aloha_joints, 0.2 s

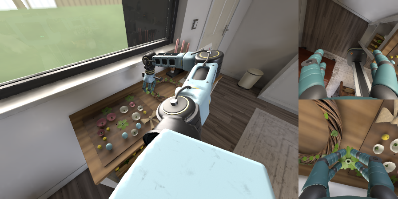R joints 67 108 -80 94 -83 77 82, 305 -602 108, 0 1 -100, 10 99 1, 8, tips 19 -12 131, 19 12 130, -19 25 131, -19 -24 130. L joints 112 35 -99 76 -74 98 -50, 543 198 283, 0 0 -100, 0 -100 0, 112, tips 19 66 131, 19 -66 131, -19 -66 131, -19 66 131. Torso joints 700. Base. Head -67 45. Camera 85 -76 582, 27 -65 -71, -92 -39 0
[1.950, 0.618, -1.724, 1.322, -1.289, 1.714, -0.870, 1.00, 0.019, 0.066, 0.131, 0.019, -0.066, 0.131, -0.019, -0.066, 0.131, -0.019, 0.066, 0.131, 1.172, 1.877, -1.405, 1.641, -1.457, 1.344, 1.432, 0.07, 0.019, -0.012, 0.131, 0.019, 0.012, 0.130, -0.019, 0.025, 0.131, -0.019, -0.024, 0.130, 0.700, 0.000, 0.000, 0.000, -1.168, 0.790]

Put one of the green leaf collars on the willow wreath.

[1.949, 0.617, -1.724, 1.320, -1.290, 1.714, -0.871, 1.00, 0.019, 0.066, 0.131, 0.019, -0.066, 0.131, -0.019, -0.066, 0.131, -0.019, 0.066, 0.131, 1.160, 1.933, -1.434, 1.561, -1.425, 1.324, 1.345, 0.00, 0.018, -0.004, 0.128, 0.019, 0.001, 0.125, -0.019, 0.013, 0.128, -0.019, -0.014, 0.128, 0.700, 0.000, 0.000, 0.000, -1.168, 0.790]
